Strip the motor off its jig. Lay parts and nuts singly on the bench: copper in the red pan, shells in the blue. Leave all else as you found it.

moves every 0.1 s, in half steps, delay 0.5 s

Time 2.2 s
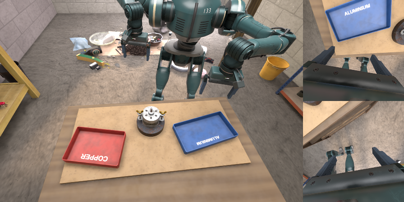C551 R483612410500600499402500518110e444536472 L573617353500600500402500517110e635574393

hold
B501499501
B502496502
B504492504
B506488507
B508484509
B510480511
B512476513
B513474515
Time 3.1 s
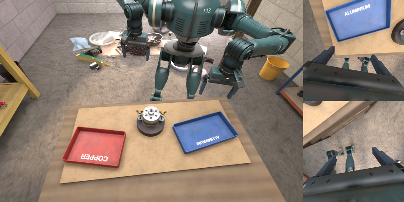C551 R482612409500600499402500517110e442536470 L572617353500600500401500517110e634574392

B515471516
B516469517
B517467519
B518466519
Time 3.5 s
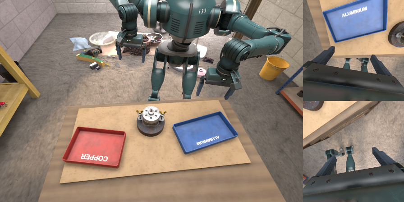C551 R475612404500600499401500514110e434536463 L568617350500600500401500513110e628574392

B518464520
B519463521
B519464521
B520463521
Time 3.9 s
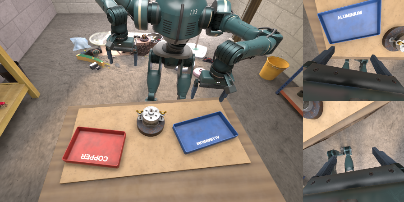C551 R465612394500600499400500509110e421536452 L560617346500600500400500508110e619574391

B519463520
B518465519
B517466519
B516468518
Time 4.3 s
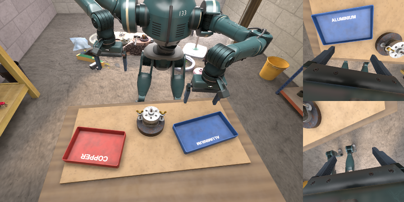C551 R456612384500600499400500503110e410536441 L553617341500600500400501502110e610574390

B516470517
B514473515
B512476514
B511479512
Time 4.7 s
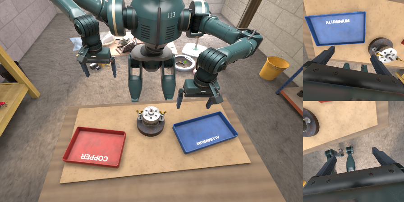C551 R444612371500600499400500496110e393536422 L544617335500600500400500495110e597574387

B509483510
B507486508
B505490506
B503494503
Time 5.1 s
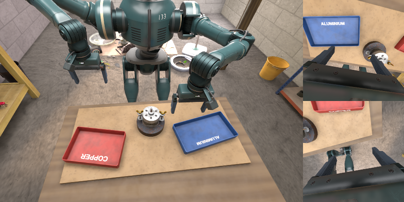C551 R438612362500600499400500492110e385536412 L539617330500600500400500491110e590574385

hold
hold
hold
R497500499
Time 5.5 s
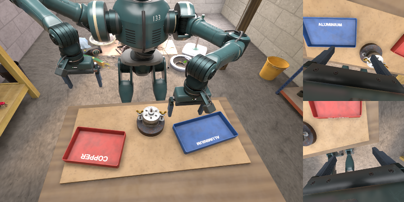C551 R434612356500600499401500489110e379536404 L536617327501600500401501488110e585574383

R489498497500506500500
R478492493497514499500
R464488492496522500500
R450486490496530500500
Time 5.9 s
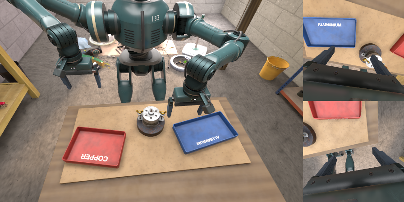C551 R433612355500600499401500489110e378536403 L536617327500600500401500488110e584574383

R436486491495538498500
R428488493495546496500
R424492497497550495500
R423498500496554493500
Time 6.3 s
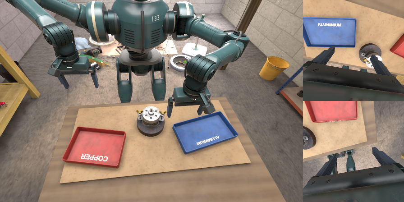C551 R428610354500600498400500498110e375538406 L536617327500600500401500488110e584574383

R426506505500556491500
R434514508503556489500
R446524508504554486500e467580528
R459534508508552485500e472590519
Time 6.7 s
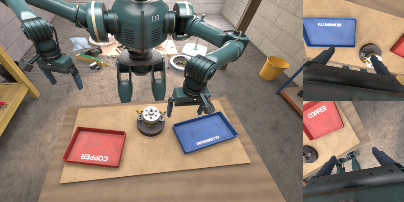C551 R415608353502600494404503527110e369542413 L536617327500600500401500488110e584574383

R475540504510546485500e480590506
R491542500513542486500e489584492
R507542496514536488500e499582480
R520542494515530490500e504580469
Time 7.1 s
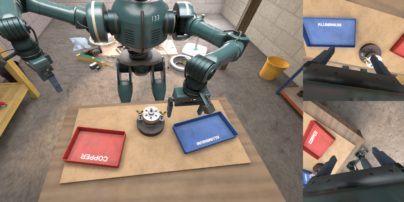C551 R399609354508599493424511565110e360555423 L536617327500600500401500488110e584574383

R528538490516526492500e510568463
R535528486513520495500e517560455
R539522484511516499500e521552453
R537518485510512502500e519538458
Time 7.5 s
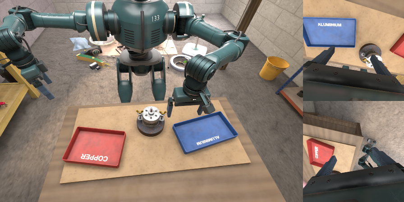C551 R396619354519598498455511589110e355579423 L536617327500600500401500488110e584574383

R535512486510508502500e518526461
R530506489507506501500
R522504491504506503500
R515502494
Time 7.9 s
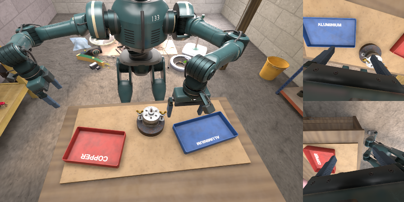C551 R403626351524597505471503596110e358593414 L536617327501600500401500488110e584574383

R507500496
R502500499500500500500
hold
hold
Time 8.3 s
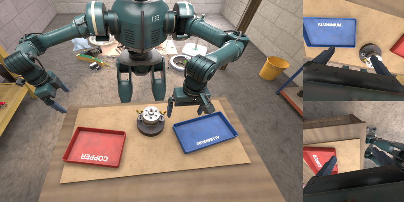C551 R409628349523597509477497597110e362598406 L536617327501600500401501488110e584574383

R510496497499502503500e503496492 L496500502500492500460
R524492494498506505500e507494483 L491502505500482500460
R545488490497510508500e516496467 L485502510500466500460
R561484486495514512500e528494449 L480504513500452500460
R577478482493518517500e539486432 L473506517500440500460
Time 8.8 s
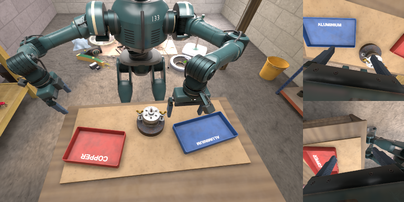C551 R410628348522597509477496597110e363599405 L536617327501600500401500488110e584574383

R585474480494520519500e549474422 L469506519500432500460
R580474480496518518500e553468425 L467504519501430502460
R567478485497516515500e551464437 L467504519501430502500
R548484488497512511500e537474458 L466506520500428500500
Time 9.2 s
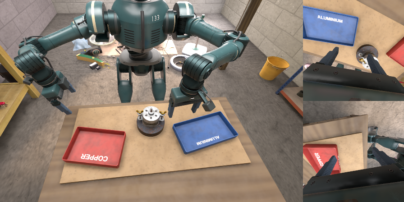C551 R420626346516599505485497599110e366598398 L533617329501600500407500464078e583574382

R530490493498506505500e522484477 L467506519500428500500
R514498497499502503500e509494491 L471508518500432500500
L474512516500440500500
R500500500 L480516513501456502500
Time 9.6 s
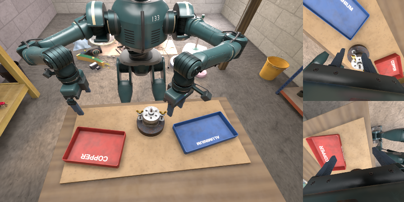C551 R437621342503600501499499600110e377591382 L525619333500600500438500422042e581575381

L487516509501470502500
L493514504500484500500
L498510501
L500506500
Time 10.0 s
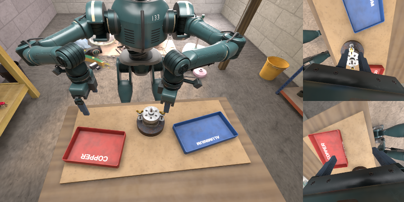C551 R441619341499600500502500600110e381589379 L519620337500600499483500401029e579575380

hold
hold
hold
hold
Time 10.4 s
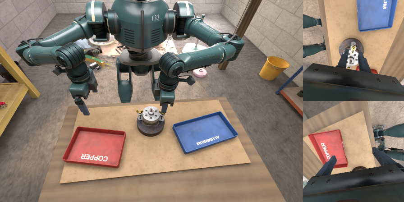C551 R441619341500600500502500600110e381589379 L517623338500600500498500400029e579576380

L500508500
L503518501
L503528501
L502536499
L500532500
L500520500
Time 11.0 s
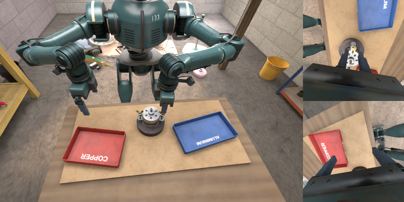C551 R441619341500600500502500600110e381589379 L517624338500600500498500400029e579576380

hold
L500502500
L500500500500500500470
hold
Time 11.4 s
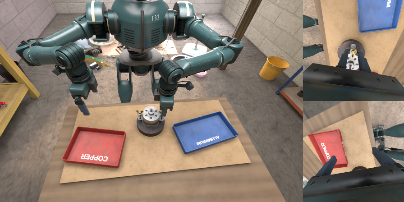C551 R441619341500600500502500600110e381589379 L517631338500600500498500400029e579579380

hold
hold
hold
hold
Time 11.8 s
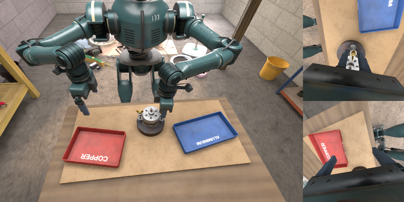C551 R441619341500600500502500600110e381589379 L517632338500600500498500400029e579580380

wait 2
L500500500500478500500
L500500500500452500500
L500500500500428500500
L500500500502408499500
L500500500502398499500
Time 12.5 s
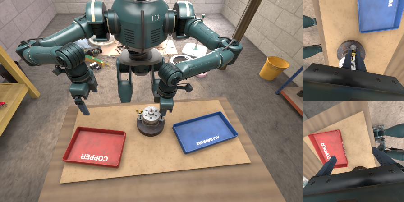C551 R441619341500600500502500600110e381589379 L517632338500600500498500400012e579580380

L499500498500396500500
L501500497500398500500
L501500497500402500500
L501500497500418500500
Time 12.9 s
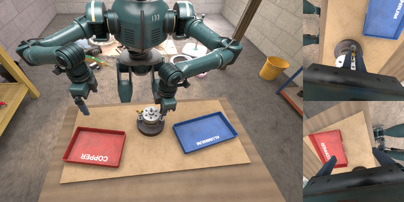C551 R441619341500600500502500600110e381589379 L517632338500600500539500408012e579581380

L503500496500442500500
L503500496500468500500
hold
hold
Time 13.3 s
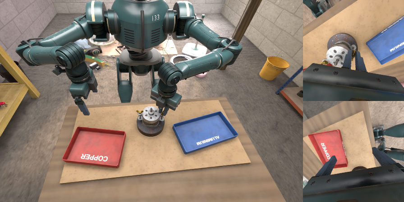C551 R441619341500600500502500600110e381589379 L517632339500600500592500462012e579581380

L503500496500500500520
hold
hold
hold
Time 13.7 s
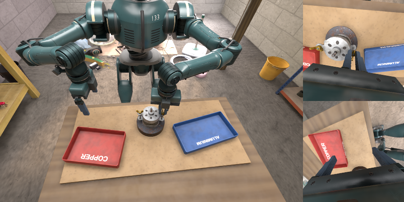C551 R441619341500600500502500600110e381589379 L517632339500600500600500498012e579581380

L502500499
L505500488
L510500477
L518500475
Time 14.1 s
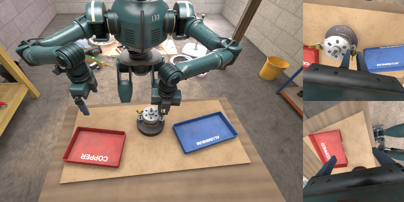C551 R441619341500600500502500600110e381589379 L517632338500600500600500498024e579581380

L528500481
L533500498
L534500514
L520500539
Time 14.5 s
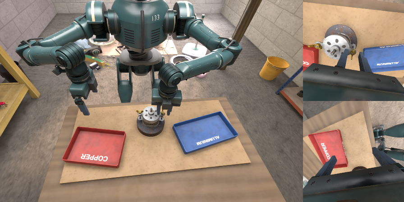C551 R441619341500600500502500600110e381589379 L518632337500600500600500498032e579581380

L505500556
L487500545
L472500524
L464500505
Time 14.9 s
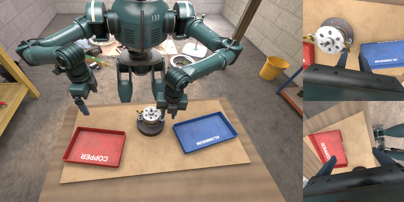C551 R441619341500600500502500600110e381589379 L523632334500600500600500498032e581581381

L467500488
L480498463
L495498444
L513500452
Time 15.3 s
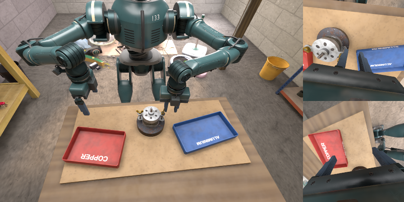C551 R441619341500600500502500600110e381589379 L524632343500600500600500498032e586581384

L527500474
L534500496
L534500514
L520500539
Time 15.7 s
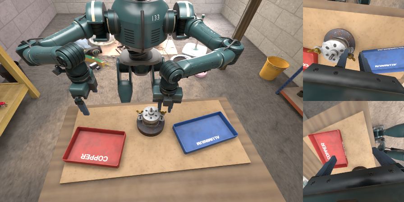C551 R441619341500600500502500600110e381589379 L519632338500600501600500498032e579581380

L505500556
L487500548
L473500526
L466500504
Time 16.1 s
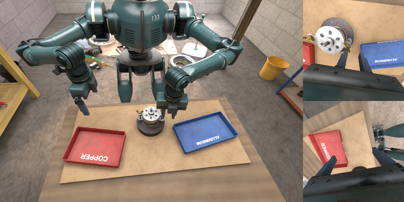C551 R441619341500600500502500600110e381589379 L524632334500600500600500498032e583581382

L467500488
L481498476
L491498471
L499500480
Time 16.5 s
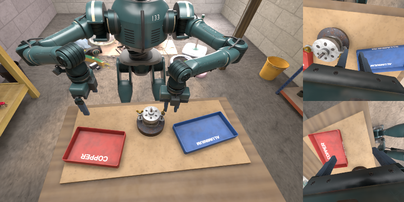C551 R441619341500600500502500600110e381589379 L524632343500600500600500498032e586581384

hold
hold
hold
L499500485
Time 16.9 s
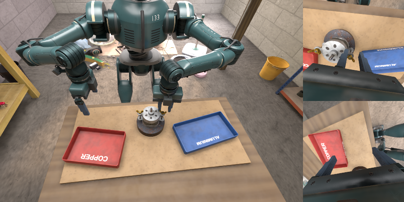C551 R441619341500600500502500600110e381589379 L519632341500600500600500498032e581581381

L501500472
L515500472
L528500481
L536498495
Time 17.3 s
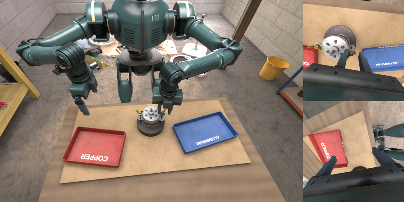C551 R441619341500600500502500600110e381589379 L519632339500600500600500498032e580581380

L534498514
L520500539e537494519
L504500554
L486500546
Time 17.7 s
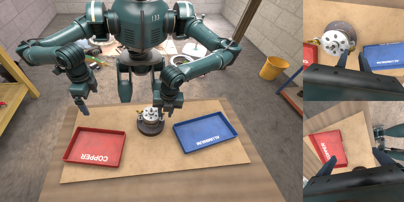C551 R441619341500600500502500600110e381589379 L520632334500600501600500498032e579581380

L473500526
L464500505
L466500486
L480500461
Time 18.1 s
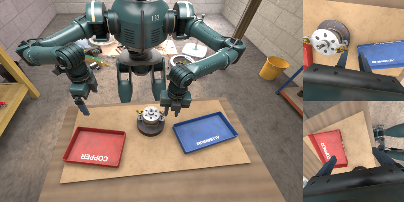C551 R441619341500600500502500600110e381589379 L526632337500600500600500498032e585581383

L496500446
L514500454
L527498474
L534498496
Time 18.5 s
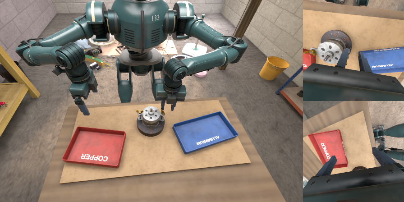C551 R441619341500600500502500600110e381589379 L521632343500600500600500498032e585581383

L534500514
L520500539
L505500556
L486500546
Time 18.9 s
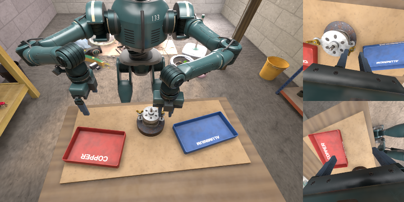C551 R441619341500600500502500600110e381589379 L520632334500600501600500497032e579580380

L473500526
L466500504
L467500485
L480500461
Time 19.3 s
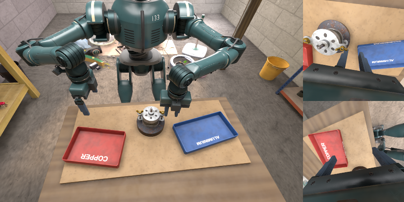C551 R441619341500600500502500600110e381589379 L526631339500600500600500498032e587581384

L494500446
L513500455
L527498474
L536498495
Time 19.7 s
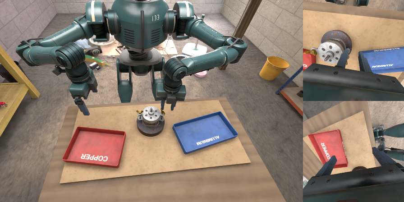C551 R441619341500600500502500600110e381589379 L520631343500600500600500498032e583581382

L534500514
L520500539
L505500556
L486500546
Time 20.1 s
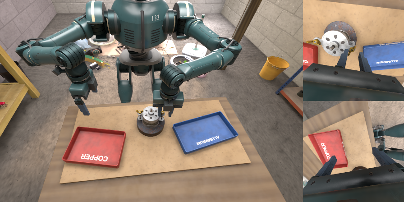C551 R441619341500600500502500600110e381589379 L520631334500600501600500498032e579581380

L473500526
L466500504
L467500488
L481500476
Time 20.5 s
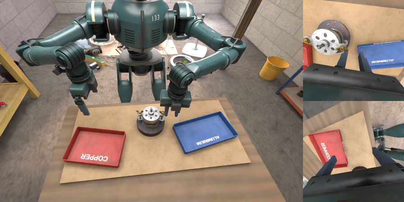C551 R441619341500600500502500600110e381589379 L526631337500600500600500498032e585581383

L492500472
L494500480
L490500494
L491500500
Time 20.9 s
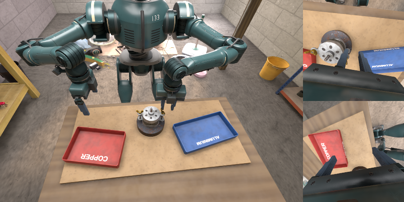C551 R441619341500600500502500600110e381589379 L521631344500600500600500498032e584581383

L497500499
hold
L500500500500500500468
hold
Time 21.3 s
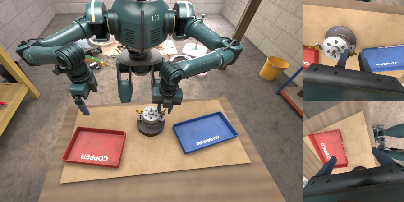C551 R441619341500600500502500600110e381589379 L518631339500600501600500498032e579581380

hold
hold
hold
hold
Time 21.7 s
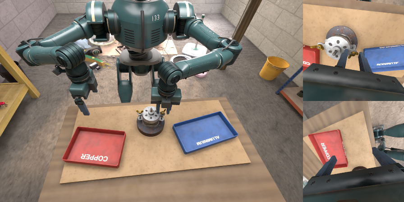C551 R441619341500600500502500600110e381589379 L517631339500600500600500498030e579581380

L500498500
L500494500
L500494500
L500496500
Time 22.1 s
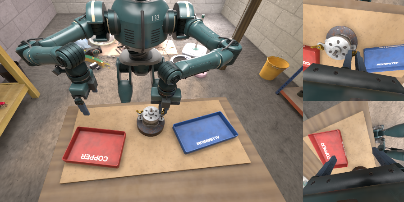C551 R441619341500600500502500600110e381589379 L517631339500600500600500498012e579581380

hold
hold
hold
L500494500
L503488501
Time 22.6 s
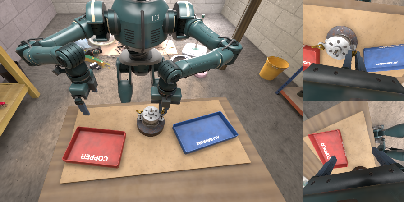C551 R441619341500600500502500600110e381589379 L517630339500600500600500498012e579580380

L508484503500506500500
L516484510500516500500
L533492516500530500500
L551506523500542500500
L565520534500556500500
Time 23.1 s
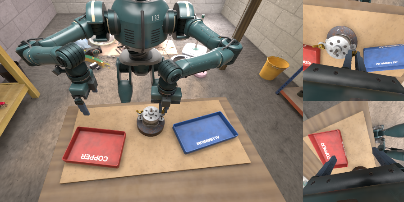C551 R441619341500600500502500600110e381589379 L517629339500600500600500498012e579580380

R503500501500500500460 L574530538500564500500
R513500500500500500460 L577534539500568500500e567512555
R527500499500500500460e515488485 L578534540500570500500e564508561
R548500497500500500460e529472473 L580534540500570500500
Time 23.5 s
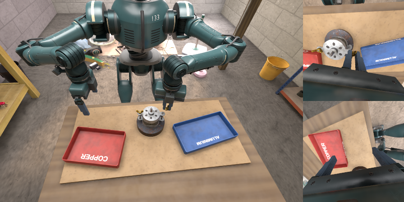C551 R441619341500600500502500600110e381589379 L523627341500600500598500481012e583579382

R572500496500500500460e543466466 L580534540500570500500e555514566
R590500495500500500460e560462459 L579532538500568500500e550504569
R601502494499500498460e573470455 L576532537500568500500
R605504494500502500467 L568540534500562500500
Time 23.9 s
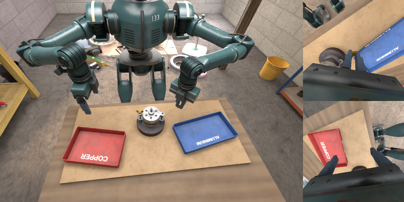C551 R443619341500600500502500600095e382589378 L539633350500600500577500437012e597582392

R607502493 L558542528500552500500
R601502494 L542546521500538500500
R588506495 L523544513500522500500
R566512497 L509536504500510500500
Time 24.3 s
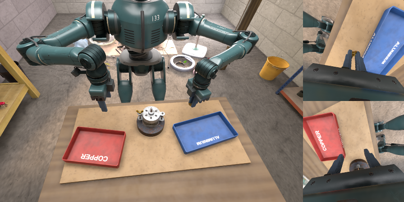C551 R463620340500600500502500600054e395581368 L559642359500600500529499404012e613584411

R545516499 L503528501
R522514500 L500518500
R506510499499500498500 L500508500
R502506499
